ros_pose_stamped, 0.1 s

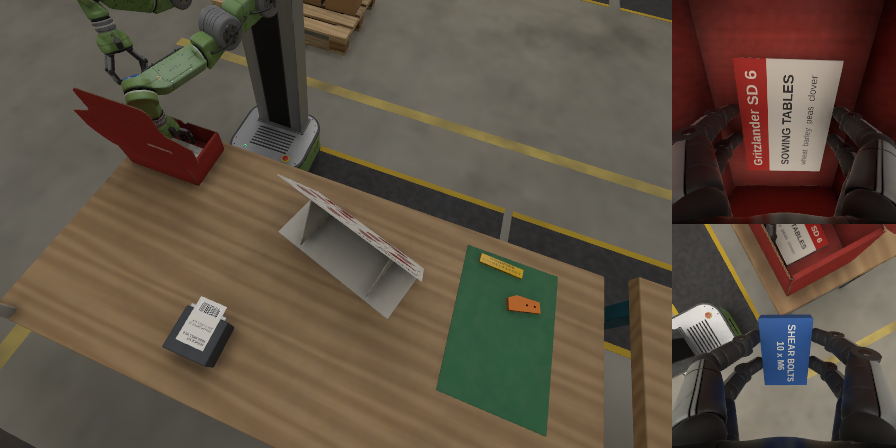R 496 -200 937, 22 26 -94, 88 -46 8, 50, tips 19 -31 146, 18 35 146, -18 35 146, -18 -32 147. L 644 7 817, 0 0 -100, -100 1 0, 104, tips 18 62 147, 18 -58 146, -18 -58 147, -18 62 147. Base. Camera 1137 735 1716, -44 -12 -89, -35 94 4
right_pose: {position: {x: 0.4956, y: -0.2000, z: 0.9369}, orientation: {x: -0.839, y: -0.516, z: -0.166, w: 0.053}}
right_gripper: {position: 0.0501}
right_thumb: {thumb_x: 0.0185, thumb_y: -0.0307, thumb_z: 0.1463}
right_index: {index_x: 0.0184, index_y: 0.0354, index_z: 0.1464}
right_middle: {middle_x: -0.0184, middle_y: 0.0348, middle_z: 0.1462}
right_ring: {ring_x: -0.0184, ring_y: -0.0318, ring_z: 0.1466}
left_pose: {position: {x: 0.6441, y: 0.0066, z: 0.8173}, orientation: {x: 0.703, y: -0.711, z: -0.001, w: 0.002}}
left_gripper: {position: 0.1036}
left_thumb: {thumb_x: 0.0184, thumb_y: 0.0619, thumb_z: 0.1469}
left_index: {index_x: 0.0184, index_y: -0.0577, index_z: 0.1464}
left_middle: {middle_x: -0.0184, middle_y: -0.0578, middle_z: 0.1465}
left_ring: {ring_x: -0.0184, ring_y: 0.0618, ring_z: 0.1467}
base: {forward: 0.0000, left: 0.0000, turn_left: 0.000}

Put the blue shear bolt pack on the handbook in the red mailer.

right_pose: {position: {x: 0.4955, y: -0.2001, z: 0.9373}, orientation: {x: -0.839, y: -0.516, z: -0.166, w: 0.053}}
right_gripper: {position: 0.0353}
right_thumb: {thumb_x: 0.0185, thumb_y: -0.0207, thumb_z: 0.1437}
right_index: {index_x: 0.0184, index_y: 0.0227, index_z: 0.1445}
right_middle: {middle_x: -0.0184, middle_y: 0.0235, middle_z: 0.1441}
right_ring: {ring_x: -0.0184, ring_y: -0.0220, ring_z: 0.1448}
left_pose: {position: {x: 0.6442, y: 0.0068, z: 0.8173}, orientation: {x: 0.703, y: -0.711, z: -0.001, w: 0.002}}
left_gripper: {position: 0.1086}
left_thumb: {thumb_x: 0.0184, thumb_y: 0.0655, thumb_z: 0.1469}
left_index: {index_x: 0.0184, index_y: -0.0622, index_z: 0.1464}
left_middle: {middle_x: -0.0184, middle_y: -0.0628, middle_z: 0.1465}
left_ring: {ring_x: -0.0184, ring_y: 0.0653, ring_z: 0.1467}
base: {forward: 0.0000, left: -0.0002, turn_left: 0.000}
